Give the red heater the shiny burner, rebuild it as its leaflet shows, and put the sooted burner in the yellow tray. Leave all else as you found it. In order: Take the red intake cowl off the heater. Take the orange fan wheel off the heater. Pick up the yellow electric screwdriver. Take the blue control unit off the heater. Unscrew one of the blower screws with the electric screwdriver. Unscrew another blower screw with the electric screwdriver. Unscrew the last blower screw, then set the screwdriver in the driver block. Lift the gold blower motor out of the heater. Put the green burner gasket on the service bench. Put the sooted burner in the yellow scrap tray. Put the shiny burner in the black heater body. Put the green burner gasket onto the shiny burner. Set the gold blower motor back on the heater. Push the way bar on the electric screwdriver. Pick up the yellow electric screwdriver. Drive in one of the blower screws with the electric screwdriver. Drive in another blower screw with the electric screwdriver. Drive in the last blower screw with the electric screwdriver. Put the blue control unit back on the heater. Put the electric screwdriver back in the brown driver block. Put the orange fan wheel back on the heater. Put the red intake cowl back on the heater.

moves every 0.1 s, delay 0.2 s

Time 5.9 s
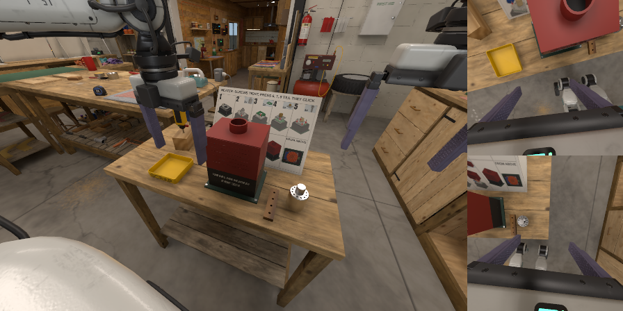C538 R570548308500600500588500453128e590493237 L462561327500600500588500453128e395496294

hold
R500498500 L500498500
R500493500e500493500 L500493500e500493500
R500486500e500485500 L500486500e500485500
R500480500e500480500 L500479500e500480500
R500475500e499479500 L500475500e500478499
R500475500e499479500 L500476500e501478499
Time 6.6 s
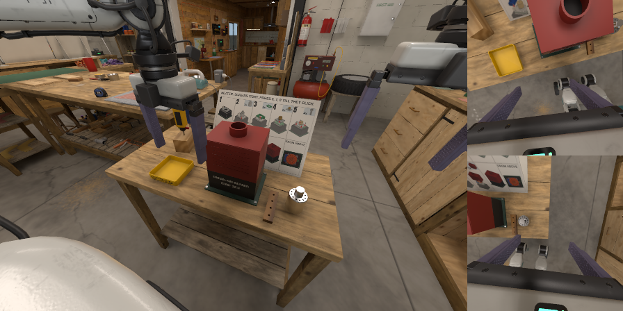C538 R570547308500600500588500452128e590494237 L462560327500600500588500453128e395497294

R500479500e499479500 L500479500e500480500
R500481500e500480500 L500480500e500480500
R500480500e500480500 L500481500e500480500
R500480500e500480500 L500481500e500480500
R500480500e500480500 L500480500e500480500
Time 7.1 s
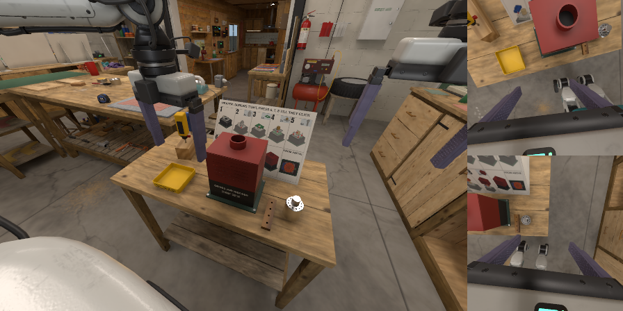C538 R570546308500600500588500453128e590494237 L462559327500600500588500453128e395496294

R500481500e501480500 L500481500e500480500
R500480500e500480500 L500479500e500480500
R500481500e500480500 L500480500e500481500
R500483500e501481500 L500483500e500481501
R500487500e503482500 L500488500e499483501
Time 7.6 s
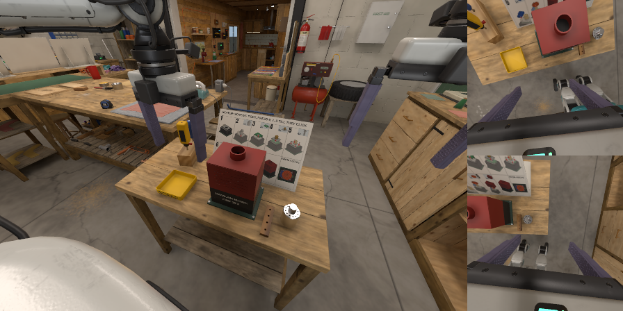C538 R570546308500600500588500452128e590494237 L462559327500600500588500453128e395496294

R500494500e502490500 L500494500
R500499500
hold
hold
hold
